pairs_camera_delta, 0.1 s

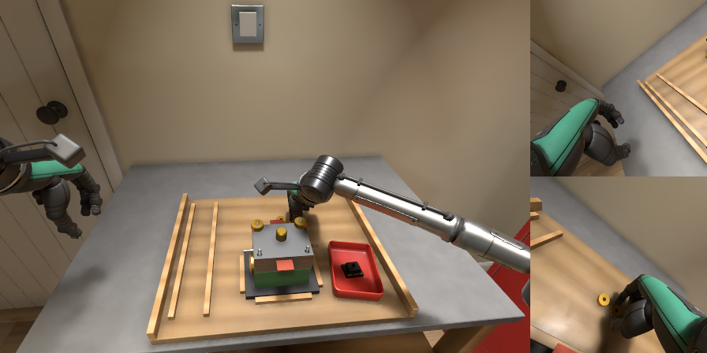R 72 105 643, -2 82 57, -9 -57 82, 10, tips 15 29 125, 15 65 126, 7 43 74, -10 40 66, -21 39 59. L -295 69 421, -1 82 57, 10 57 -82, 35, tips 15 -22 125, 24 -72 126, 7 -72 126, -10 -41 66, -21 -39 59. Base. Camera 485, 1 -82 -57

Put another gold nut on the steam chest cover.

R: position x=+0 y=+0 z=+0 grip=-10 thumb thumb_x=+1 thumb_y=+11 thumb_z=-3 index index_x=+2 index_y=-13 index_z=-3 middle middle_x=+0 middle_y=+0 middle_z=-2 ring ring_x=+0 ring_y=+0 ring_z=-2 little little_x=+0 little_y=+0 little_z=-3 | L: position x=+0 y=+0 z=+0 grip=+1 thumb thumb_x=+0 thumb_y=+0 thumb_z=+0 index index_x=+0 index_y=+0 index_z=+0 middle middle_x=+0 middle_y=+0 middle_z=+0 ring ring_x=+0 ring_y=+0 ring_z=+0 little little_x=+0 little_y=+0 little_z=-1 | base forward=+0 left=+0 turn_left=+0.0
